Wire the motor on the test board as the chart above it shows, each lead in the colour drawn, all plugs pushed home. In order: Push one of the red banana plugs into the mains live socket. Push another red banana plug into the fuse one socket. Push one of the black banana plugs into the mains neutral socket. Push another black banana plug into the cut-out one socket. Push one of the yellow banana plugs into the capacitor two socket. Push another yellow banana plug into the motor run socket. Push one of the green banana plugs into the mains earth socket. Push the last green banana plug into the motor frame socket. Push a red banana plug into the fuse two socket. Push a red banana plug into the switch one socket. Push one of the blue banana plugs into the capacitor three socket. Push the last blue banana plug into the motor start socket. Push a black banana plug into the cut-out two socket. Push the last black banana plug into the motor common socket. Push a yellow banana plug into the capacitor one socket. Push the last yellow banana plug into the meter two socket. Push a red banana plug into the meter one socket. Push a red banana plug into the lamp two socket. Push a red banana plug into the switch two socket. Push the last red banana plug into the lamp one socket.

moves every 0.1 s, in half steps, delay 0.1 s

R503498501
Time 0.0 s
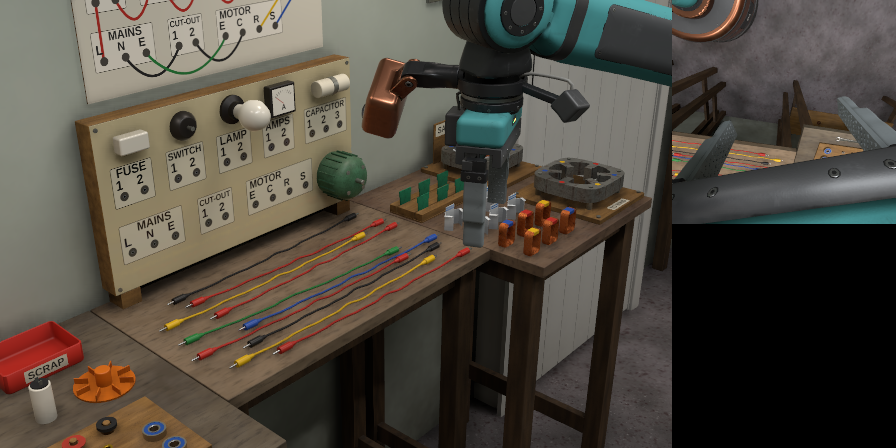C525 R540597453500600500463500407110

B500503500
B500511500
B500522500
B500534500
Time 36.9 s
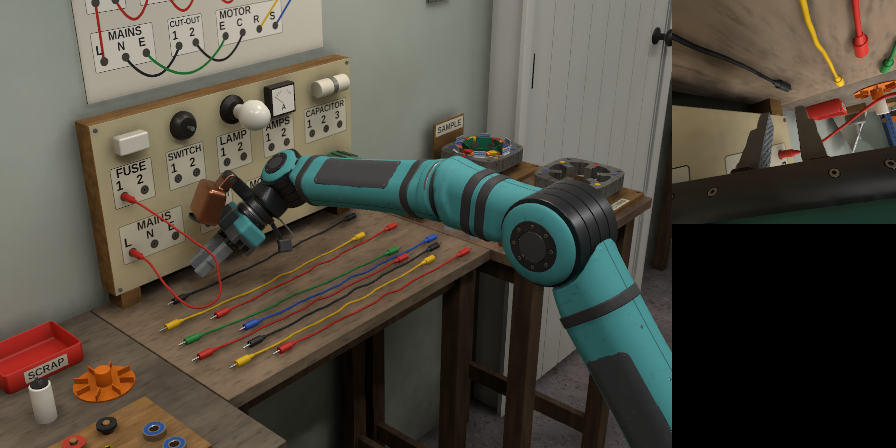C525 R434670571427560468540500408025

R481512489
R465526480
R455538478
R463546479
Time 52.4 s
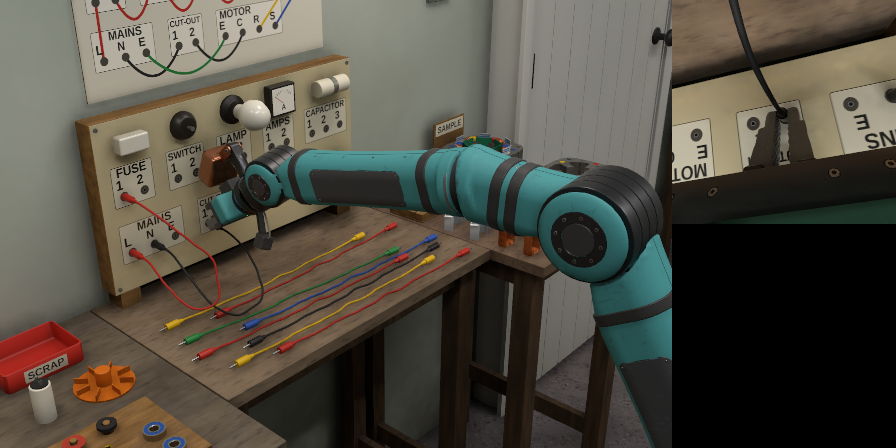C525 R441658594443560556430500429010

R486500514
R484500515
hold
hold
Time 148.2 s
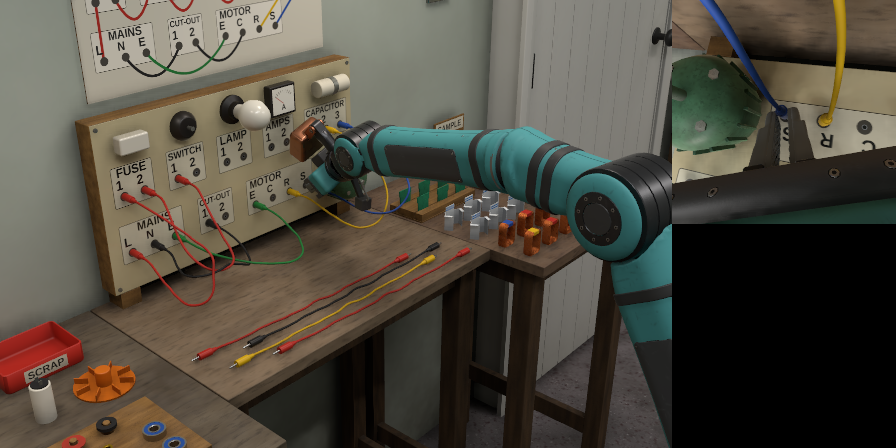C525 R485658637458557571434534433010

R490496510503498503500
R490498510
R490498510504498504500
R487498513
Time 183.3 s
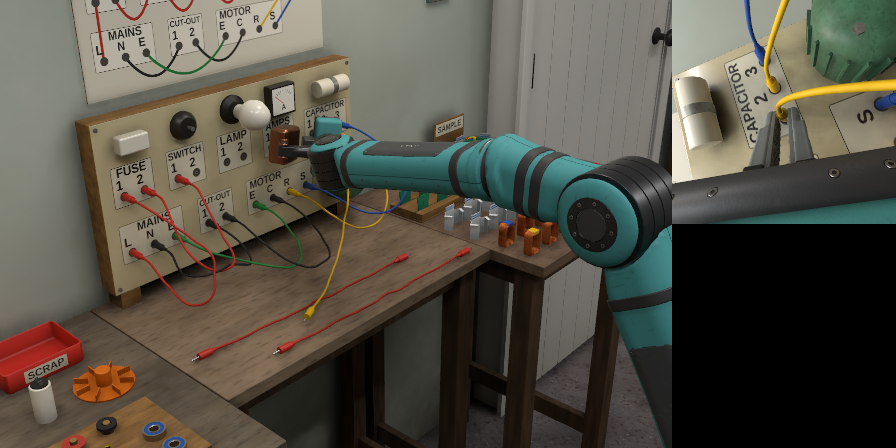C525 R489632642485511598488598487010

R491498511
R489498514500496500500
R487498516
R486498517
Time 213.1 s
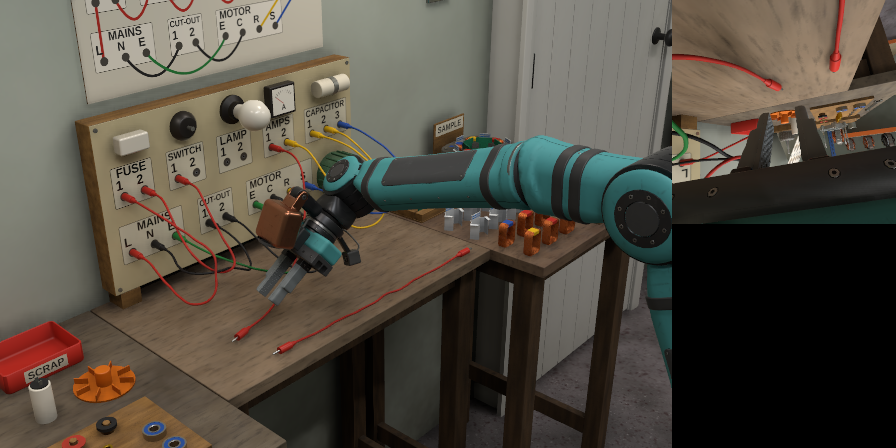C525 R468668541438563453562503422025

hold
R499496502497498500500
hold
R501500498
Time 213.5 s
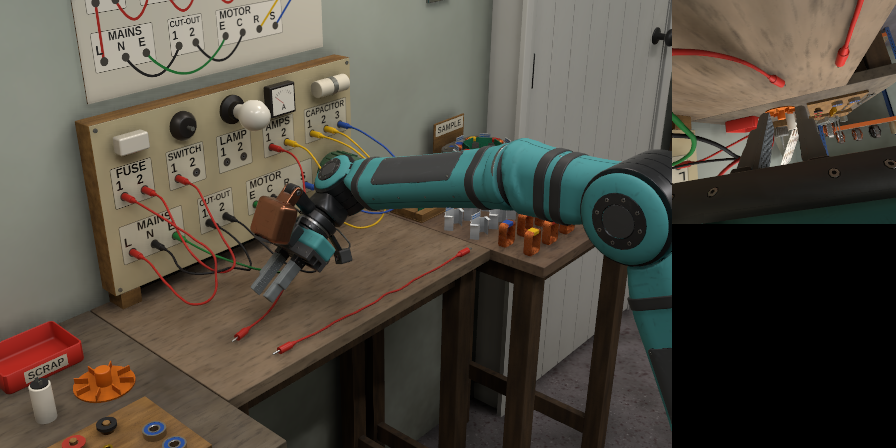C525 R466668543439560448565501424025

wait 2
R505498491
R509500484503504503500
R521504463506512505500
R527510447512522510500
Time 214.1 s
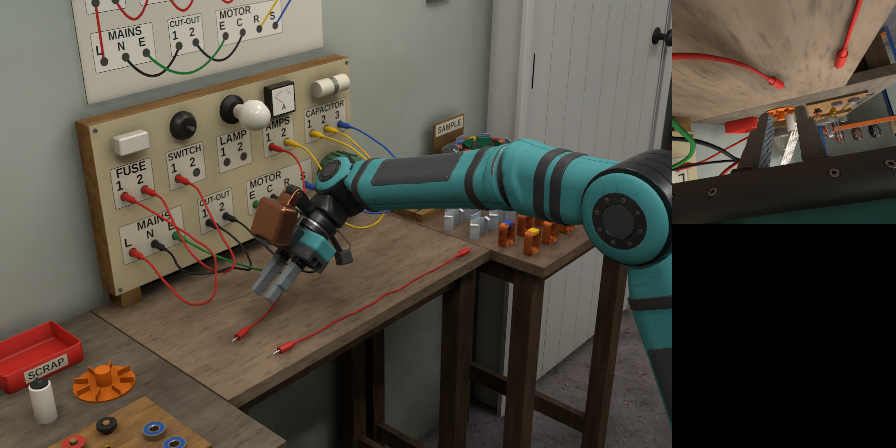C525 R466668542439560448565500424025

R516512443513528513500
R492516458513530515500
R453524487506522512500
R427530506500512507500
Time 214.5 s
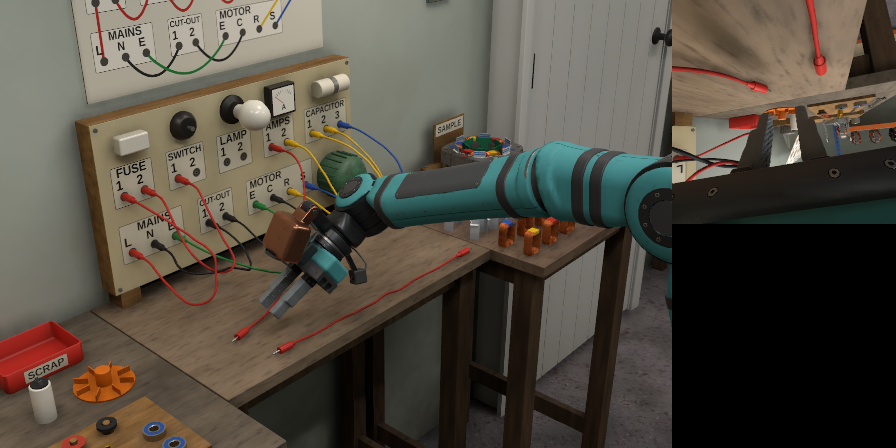C525 R469670534429558461553510416025

R432534518491494495500
R453532517487482486500
R481532512487478483500
R496532507490482486500
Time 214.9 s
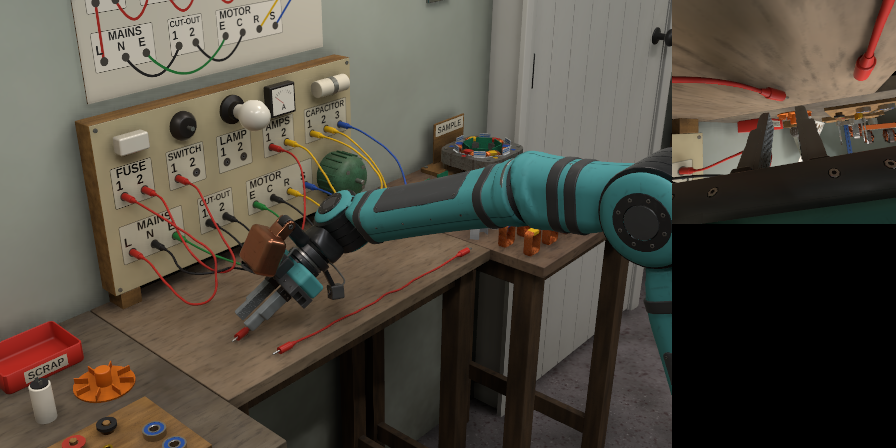C525 R458677536429558460553507415025

R501526503496490492500
R501516498
hold
R502498497500500500500
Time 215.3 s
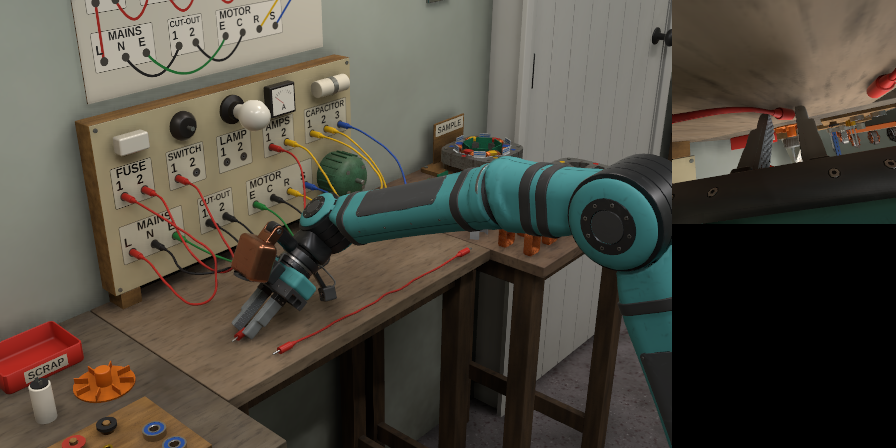C525 R457682537436560453559500420025

R501498498
R501498498500500500475
hold
hold
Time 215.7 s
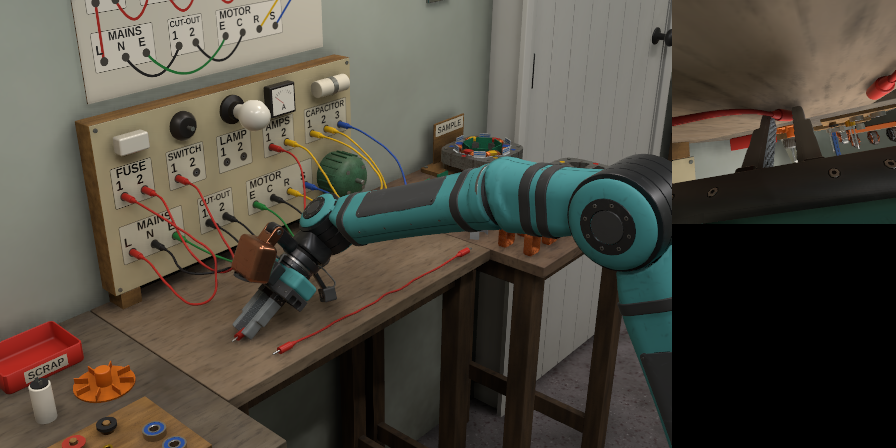C525 R457682537436560452559500420012

hold
hold
hold
hold
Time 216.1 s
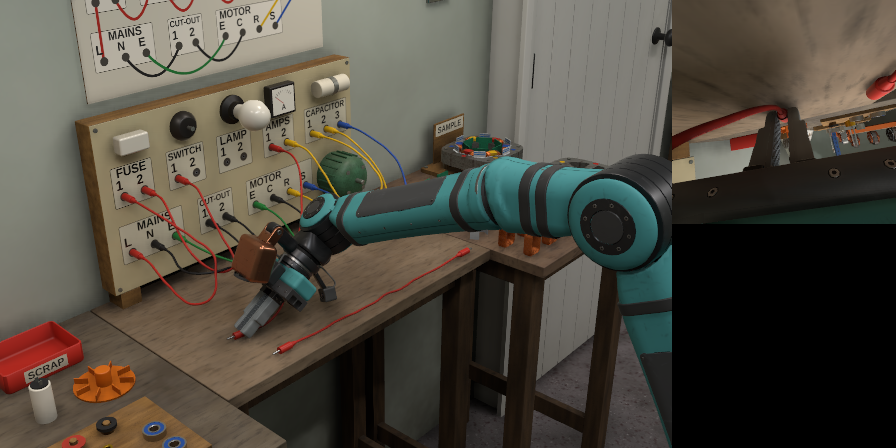C525 R457682537436560452560500420010

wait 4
R500490497
R504482495503502500500
R513464490513510500500
R527450483523520499500
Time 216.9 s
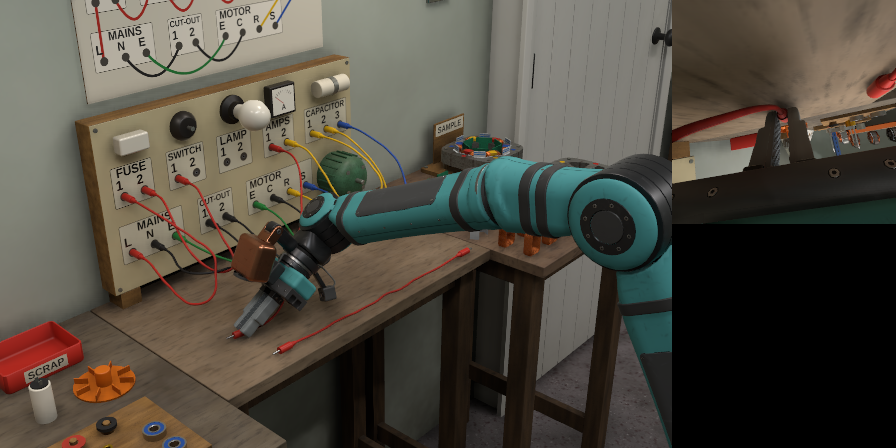C525 R457681537436560453559500419010

R542442476537530500500
R553442475546538497500
R558448482553540495500
R559450491555542491500
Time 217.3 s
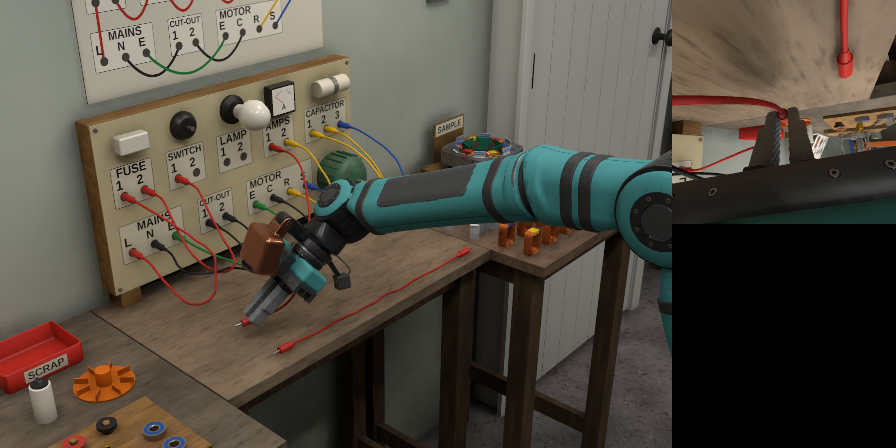C525 R463673534431567473547514413010

R558450503555538491500
R559448514555536488500
R556444527554532488500
R555442537553530486500
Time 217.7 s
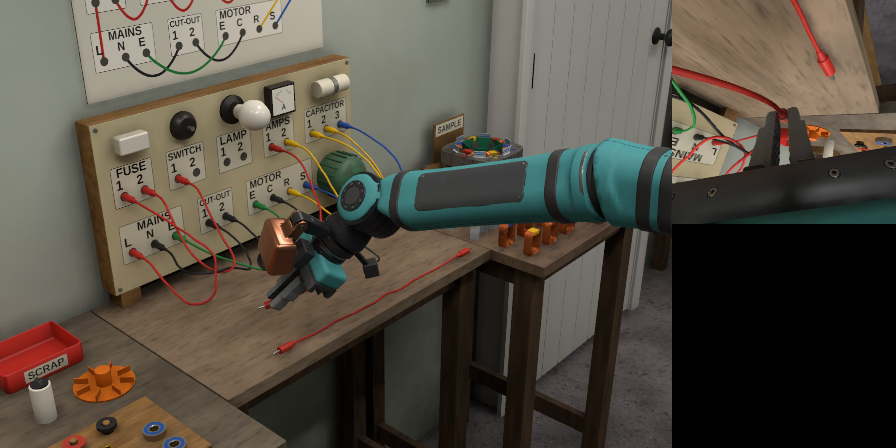C525 R474664534434573516527543414010

R550438550550526486500
R547436563550524485500
R544432576550520484500
R540432585550520482500
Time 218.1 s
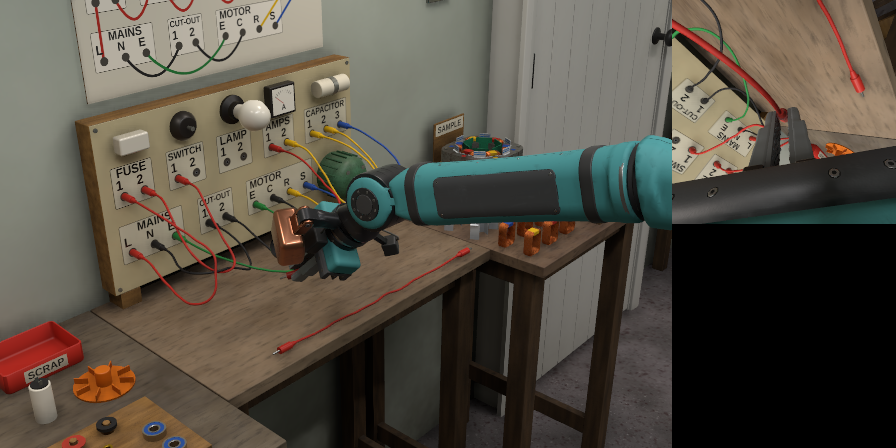C525 R482654543444569546519565426010

R534432594550518483500
R527432600553518484500
R517436604552516487500
R508442605553514489500
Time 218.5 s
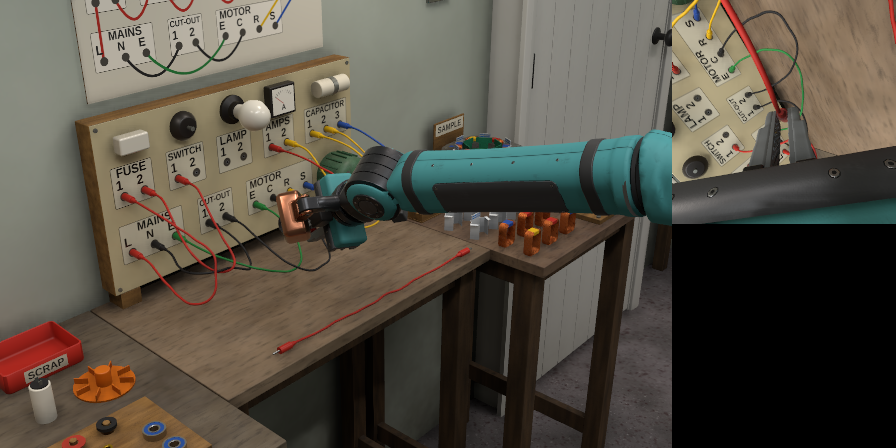C525 R487644556455559567520580443010

R496448602551514490500
R486458597551514490500
R473466595551514494500
R462472590553514496500
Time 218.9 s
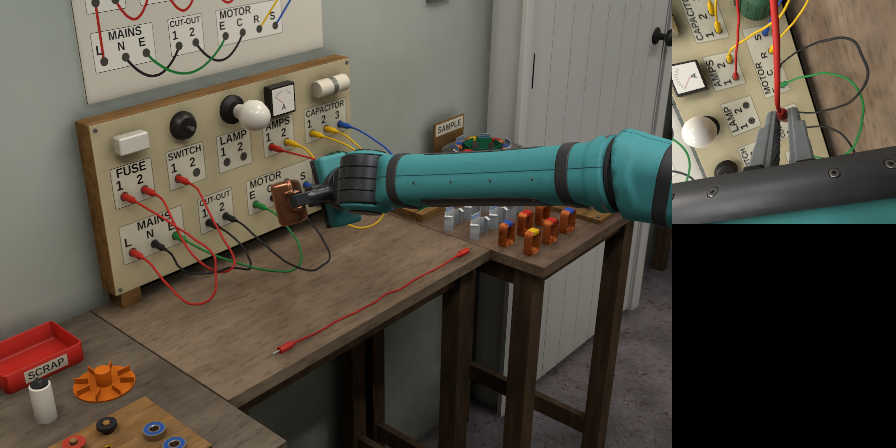C525 R487635573464539584522592467010

R449480590557514497500
R434486588558516498500
R419494589560518499500
R409498590558518500500
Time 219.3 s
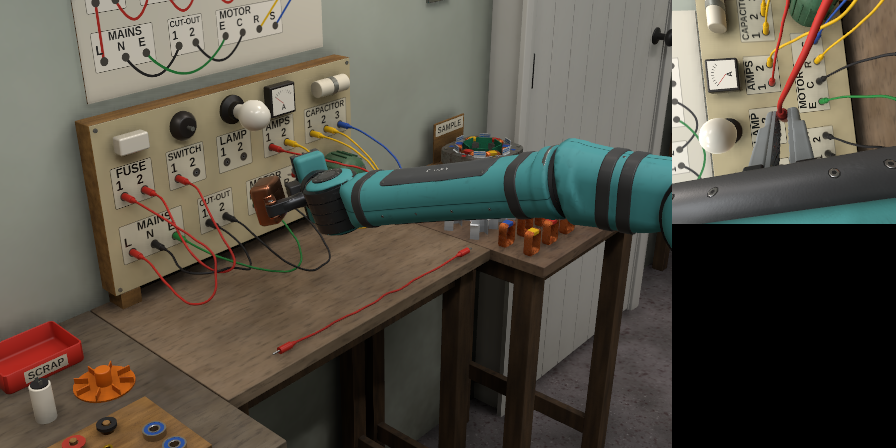C525 R480632589472513595523597494010

R410502582550516500500
R422502570540512500500
R444498548526508500500
R466496529
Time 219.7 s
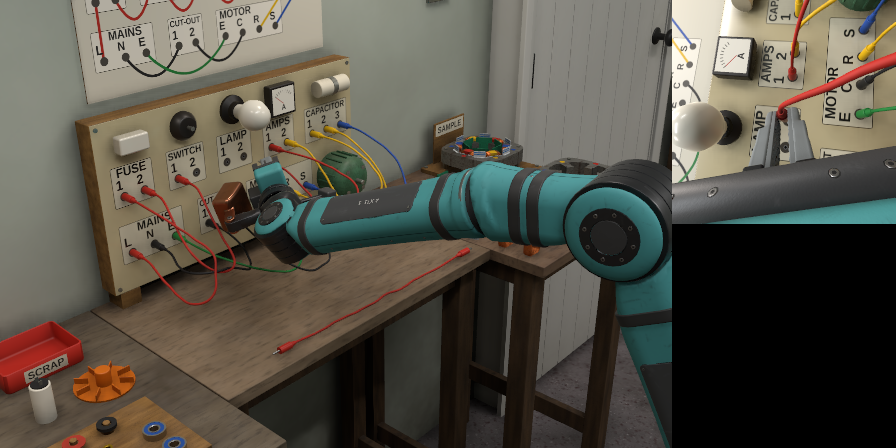C525 R465633603481485597524595519010

hold
hold
hold
hold
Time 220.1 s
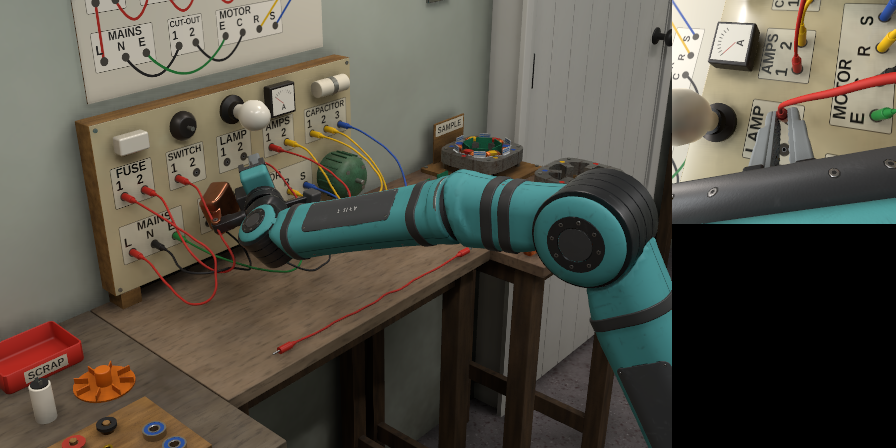C525 R461632607482479596524594525010

hold
R499498501
R497498506
R494498508
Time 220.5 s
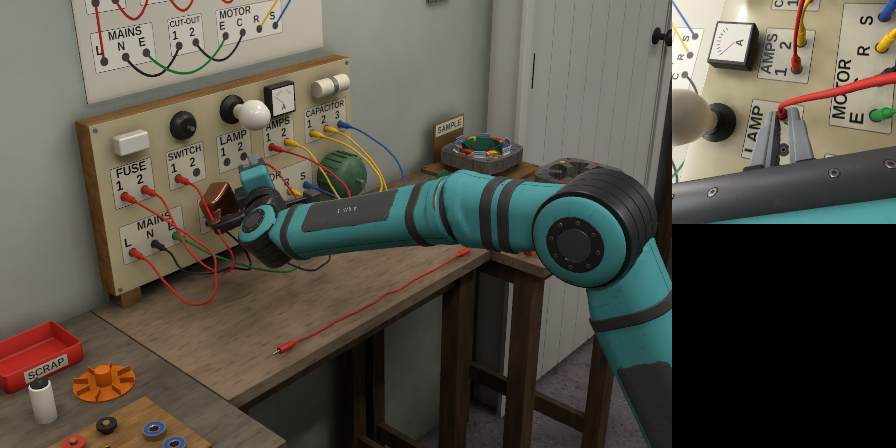C525 R460633607482479596524594525010

R494498508
R493496507
R493498507
R491496508
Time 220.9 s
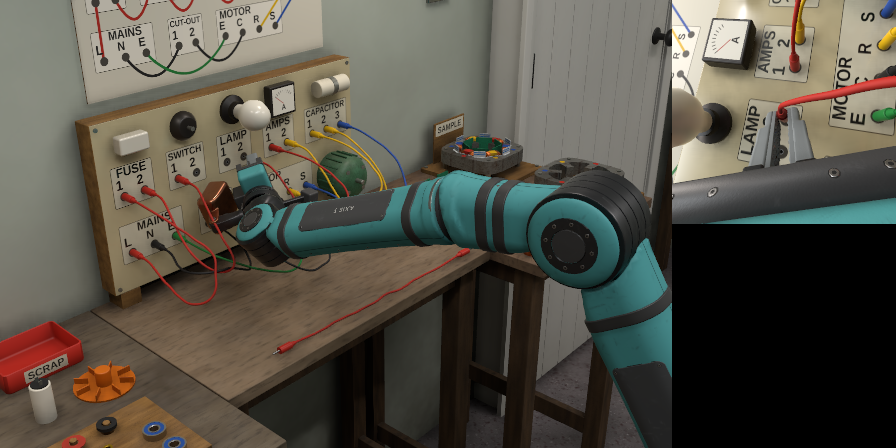C525 R459633609483479596524594525010

R491496508
R491496508
R490496510500498500500
R491496511
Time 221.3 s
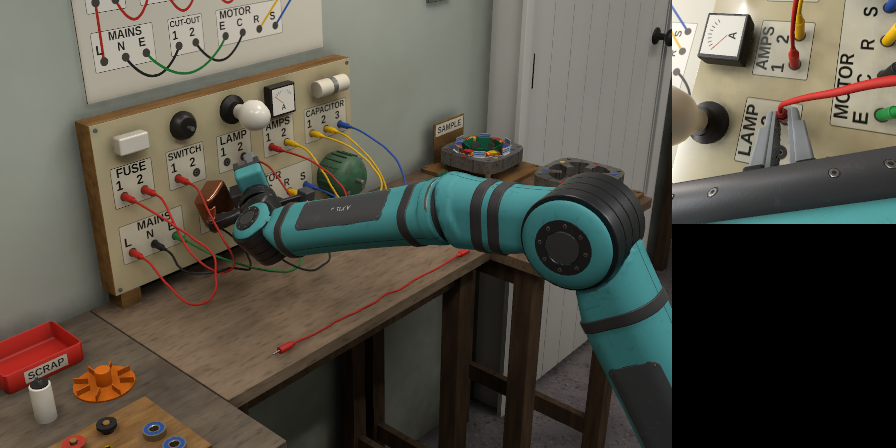C525 R458633610482479596524594524010

R490496513
R487496515500496500500
R486496517
R487496515
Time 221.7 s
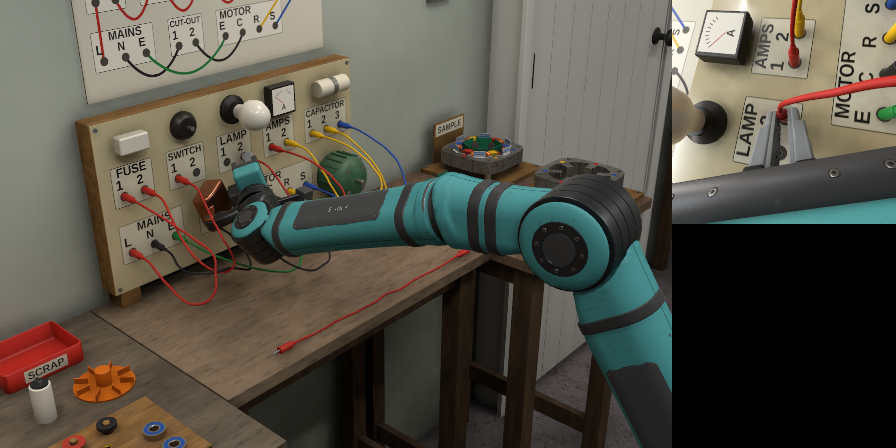C525 R457633612482479596524594525010

hold
hold
R497496506500498500500
R500496500500500500500
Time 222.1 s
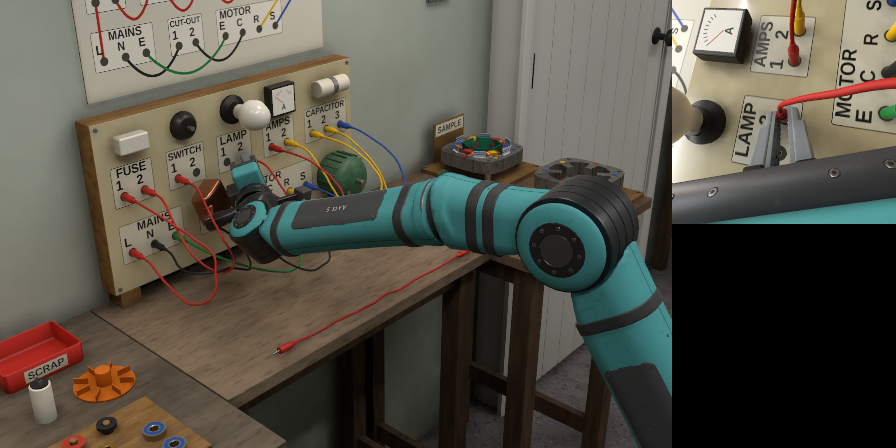C525 R456633612483479596524594524010

R501496499
R501496499500500500510
R501496499500500500509
hold
